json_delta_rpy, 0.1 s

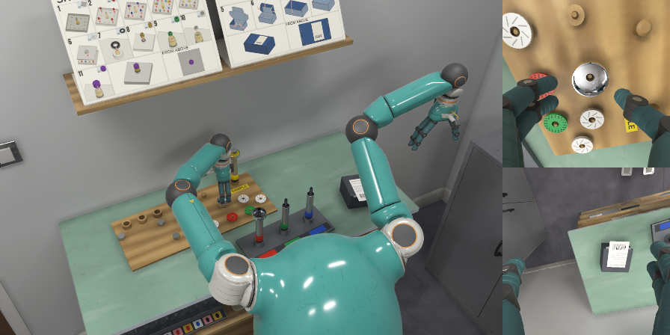R 342 -490 405, 0 0 -100, 0 100 0, 126, tips 0 -75 146, 12 74 147, -12 74 147. L 613 144 83, -1 1 -100, 100 -6 -1, 59, tips 0 39 145, 12 -37 146, -12 -37 146. Base. Camera -671 374 1376, 72 -19 -67, -26 -96 -1

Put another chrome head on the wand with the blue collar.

{"left": {"position": {"x": 0.7, "y": 0.4, "z": -1.0}}}
